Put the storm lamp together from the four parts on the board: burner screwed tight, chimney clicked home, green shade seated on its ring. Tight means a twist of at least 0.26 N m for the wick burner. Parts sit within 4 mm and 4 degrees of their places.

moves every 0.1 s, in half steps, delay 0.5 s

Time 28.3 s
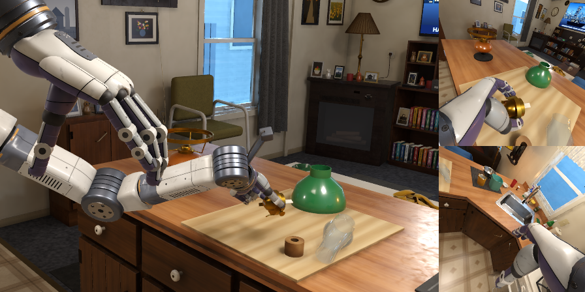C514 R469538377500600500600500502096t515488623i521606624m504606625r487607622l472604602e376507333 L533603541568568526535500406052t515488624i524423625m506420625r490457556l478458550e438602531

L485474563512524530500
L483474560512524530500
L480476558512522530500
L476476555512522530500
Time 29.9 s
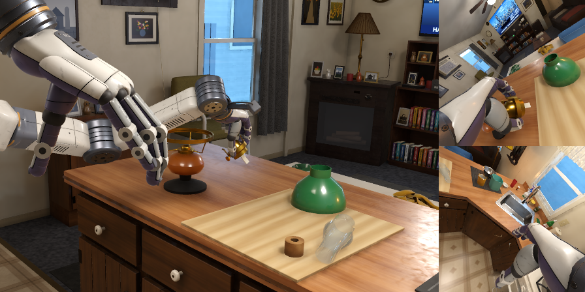C514 R469538377500600500600500502096t515488623i521606624m504606625r487607622l472604602e376507333 L513584589507595529455529415052t515488624i524423625m506420625r490457556l478458550e426581572

L462478543510524530500
L462478543510524530500
L459478545512522530500
L457480548512522530500
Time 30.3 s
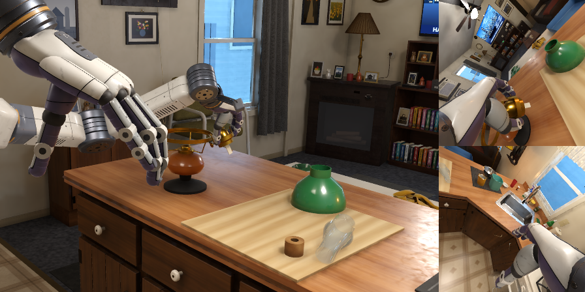C514 R469538377500600500600500502096t515488623i521606624m504606625r487607622l472604602e376507333 L504580598491593536436523426052t515488624i524423625m506420625r490457556l478458550e420576579

L453482562510520528500
L446484581507516521500
L446490595504510513500
L448500598
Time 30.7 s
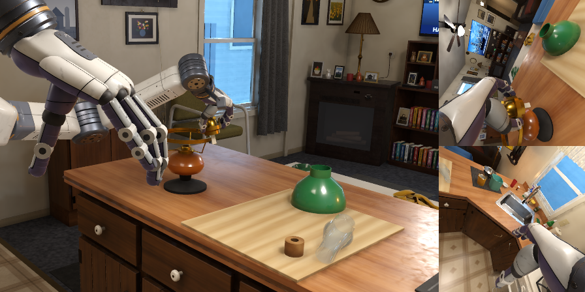C514 R469538377500600500600500502096t515488623i521606624m504606625r487607622l472604602e376507333 L496575608478586546421512440052t515488624i524423625m506420625r490457556l478458550e414572584

L458522583
L469544560500500500500
L485562532
L496562512
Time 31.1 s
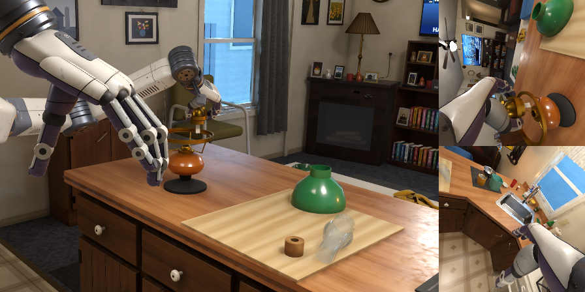C514 R469538377500600500600500502096t515488623i521606624m504606625r487607622l472604602e376507333 L485571622470578555413501451052t515488624i524423625m506420625r490457556l478458550e406568590

L500542500
L500516498
hold
hold
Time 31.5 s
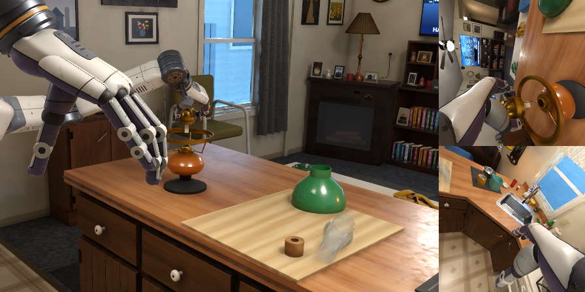C514 R469537377500600500600500502096t515488623i521606624m504606625r487607622l472604602e376507333 L478577638470577556412500452052t515488624i524423625m506420625r490457556l478458550e395566595

L500504498504500501500
L502510498510500503500
L502522498
L502532498506500503500
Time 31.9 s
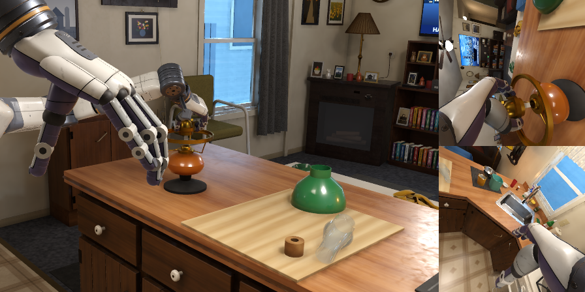C514 R469537377500600500600500502096t515488623i521606624m504606625r487607622l472604602e376507333 L477584638470577556412500452052t515488624i524423625m506420625r490457556l478458550e391568596

L500538500
L498540500
L500530500
L500522498500504500500
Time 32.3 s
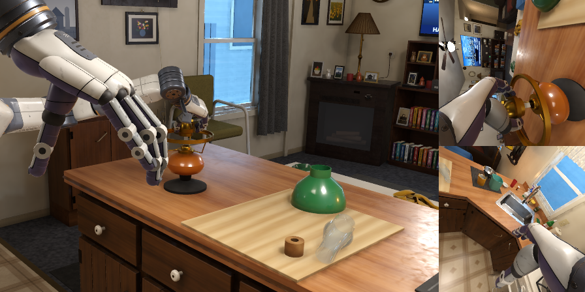C514 R469538377500600500600500502096t515488623i521606624m504606625r487607622l472604602e376507333 L477585638469575558412501452052t515488624i524423625m506420625r490457556l478458550e391568596

L498512498500516500500
L494506497498530500500
L492506497498538500500
L492504497500540500500
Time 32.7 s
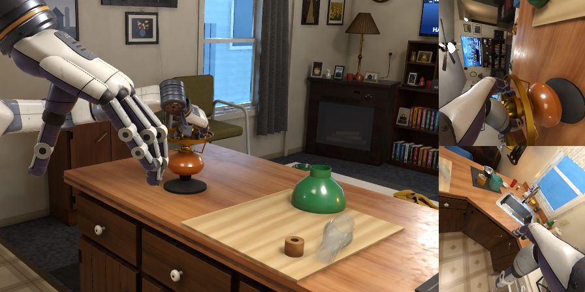C514 R469538377500600500600500502096t515488623i521606624m504606625r487607622l472604602e376507333 L478593638468574560412501452052t515488624i524423625m506420625r490457556l478458550e390570596

L492504497500540500500
L492506499498540500500
L492504499498540500500
L492506499498540500500
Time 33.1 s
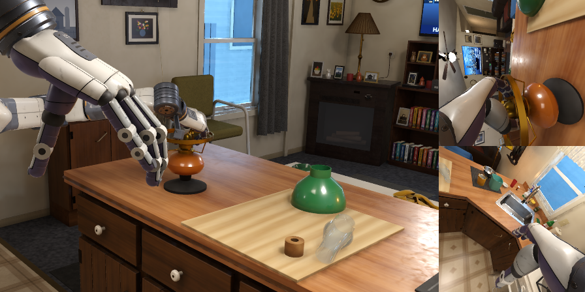C514 R469538377500600500600500502096t515488623i521606624m504606625r487607622l472604602e376507333 L477595638477574564406501465052t514488624i524423625m506420625r490457556l478458550e385568597

L492506499500540500500
L492504501500538500500
L496504501498524500500
L498504500498510500500
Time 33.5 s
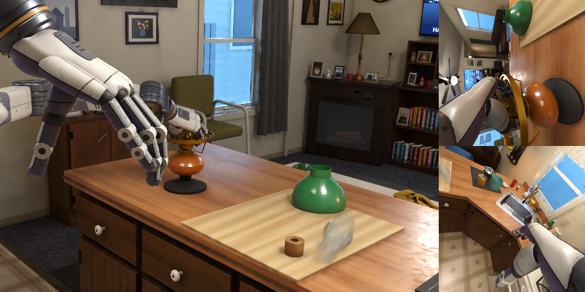C514 R469538377500600500600500502096t515488623i521606624m504606625r487607622l472604602e376507333 L477595637493573567401501488052t514488624i524423625m506420625r490457556l478458550e374559599

hold
L500504500t505470494m500516496r500499500
hold
Lt503485498i499508499m500508498
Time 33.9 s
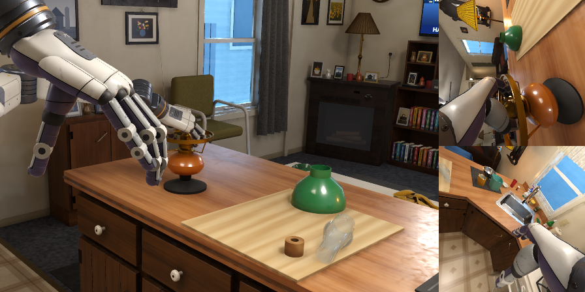C514 R469538377500600500600500502096t515488623i521606624m504606625r487607622l472604602e376507333 L476595637513573567402501518051t514488624i524423625m506420625r490457556l478458550e366550599

Lt499500500i500501500m501500500r500501500
L500502500t500502500i500498500m500498500
L500500500t500504500i500496500m500496500
L500486502t501509500i500488500m500490500r500501502l500501501
L500462502t501519499i500478500m500479499l501502505
L500444502498498498500t501520499i500479500m500479500r500501506l500501504
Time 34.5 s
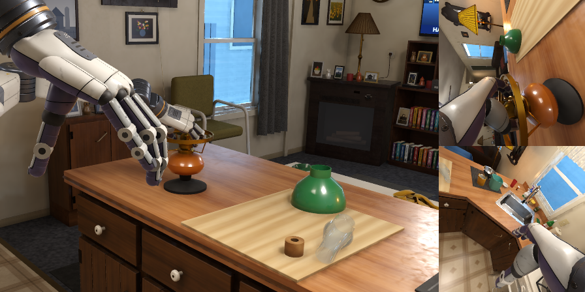C514 R469538377500600500600500502096t515488623i521606624m504606625r487607622l472604602e376507333 L476595637515574566402501520052t514488624i524423625m506420625r490457556l478458550e365548599

L500436502495496495500r500501504l501502504
L499450506487492492500t501504499i500494499l500501504
L501472510480488485500r500500502l501501504
L502488514474486480500r500500502l500500503
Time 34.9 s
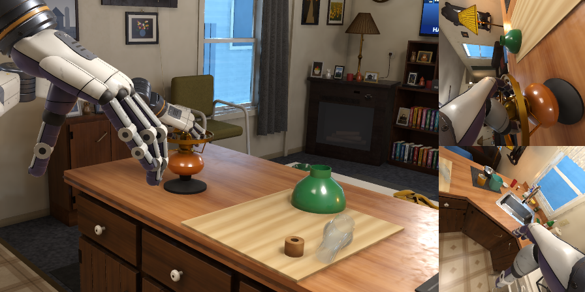C514 R469538377500600500600500502096t515488623i521606624m504606625r487607622l472604602e376507333 L476593637515574566402501520069t514496624i524414626m506411626r490458557l478459551e365548599

L502494516475486478500r500500502
L500494514475486478500r500500502
L500496514473484480500r500500502
L500494514473484480500r500500502
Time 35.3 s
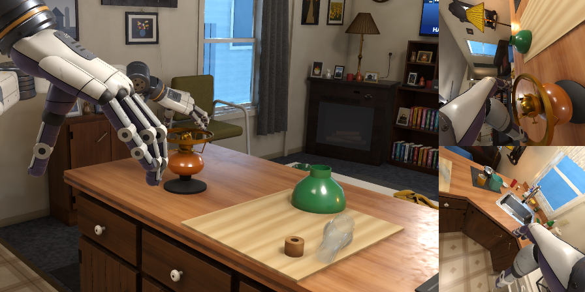C514 R469538377500600500600500502096t515488623i521606624m504606625r487607622l472604602e376507333 L476582638515577562402507516096t515512623i524395624m506393626r490460562l478461557e364548599

L500496514474484480500
L500496516474486480500
L500496516475486478500
L498496514475484478500
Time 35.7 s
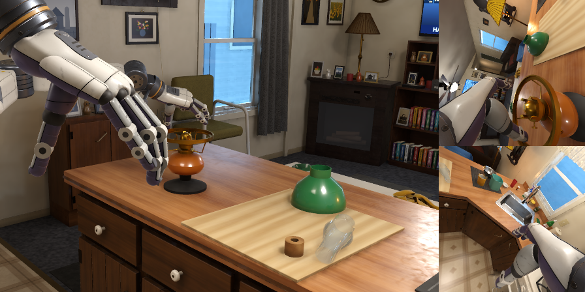C514 R469537377500600500600500502096t515488623i521606624m504606625r487607622l472604602e376507333 L476581641522585549403523503096t515512623i524396625m506393626r490459564l478461559e363546599

L498496514473484478500
L500496514474486480500
L500496512478488483500
L499498508485490490500
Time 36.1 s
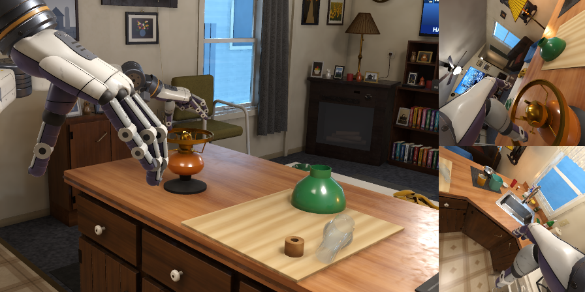C514 R469538377500600500600500502096t515488623i521606624m504606625r487607622l472604602e376507333 L477580643528589536407534489096t515512623i524396625m506393626r490460566l478461559e362546599

L499498504493496495500
hold
L500500500500500500500
hold
